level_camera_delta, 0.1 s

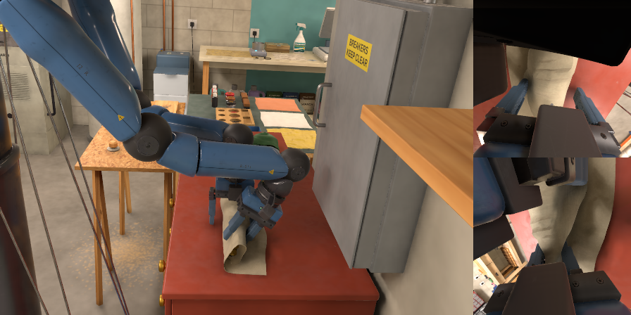R 33 575 848, -51 86 -3, 86 52 5, 34. L 25 591 956, -1 100 0, -100 -1 -5, 94. Base. Camera 1530, 2 40 92, 100 -6 0

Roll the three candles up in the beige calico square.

R500500500500500500499 L500500500 B500500500
